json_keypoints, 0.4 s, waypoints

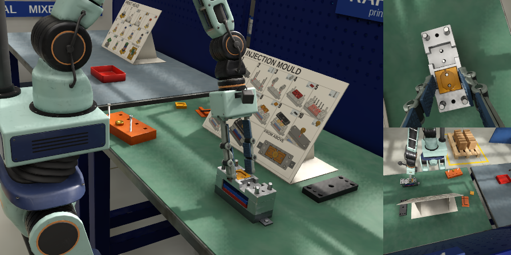R 364 -253 89, 0 -34 -94, -100 -1 0, 44. Base. Camera -236 -913 548, 52 76 -39, 84 -54 8
{"arm": {"points": [363.8, -212.2, 201.5, 396.2, -253.1, 88.8, 332.1, -253.5, 88.8]}, "base": [0.0, 0.0, 0.000]}

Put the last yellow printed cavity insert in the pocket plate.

{"arm": {"points": [363.5, -212.6, 204.0, 397.9, -253.5, 91.2, 329.5, -254.0, 91.3]}, "base": [0.1, -0.1, 0.000]}
